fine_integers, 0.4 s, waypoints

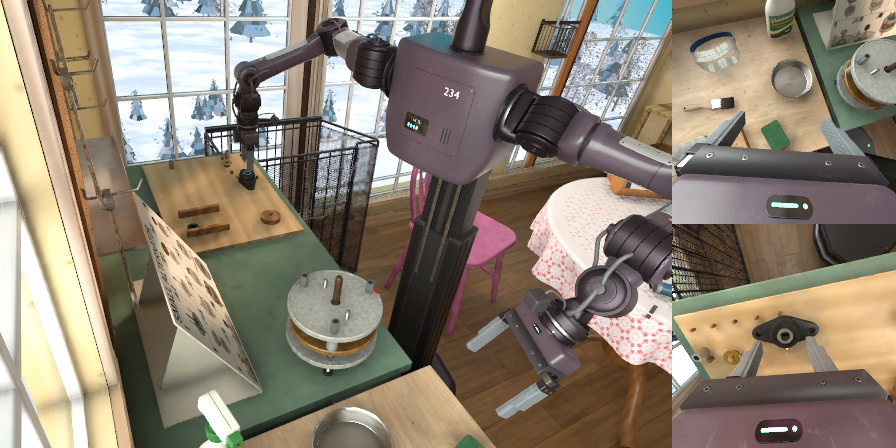R 158 -616 86, 0 0 -100, 43 90 0, 62. L 492 392 259, 44 -36 -83, -64 -77 0, 110. Base. Camera 1032 481 836, -64 -51 -57, -67 73 11
15792,-61627,8607,-6890,-30645,70,6215,49210,39224,25884,26596,-9630,8213,11000,0,0,0

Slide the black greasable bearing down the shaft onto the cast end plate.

16007,-61680,3685,-6994,-30612,48,6215,49194,39216,25899,26592,-9631,8222,11000,-4,0,2
